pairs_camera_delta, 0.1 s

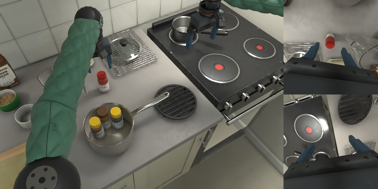R 230 -208 869, 1 61 79, -86 41 -30, 110. L -165 -107 875, 1 61 79, -96 23 -17, 70. Camera 780, -1 -61 -79

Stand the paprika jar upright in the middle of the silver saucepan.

R: position x=+0 y=+0 z=+0 rotation rx=+0.1 ry=+0.0 rz=+0.0 | L: position x=+0 y=+10 z=+21 rotation rx=+0.0 ry=+0.6 rz=+0.7
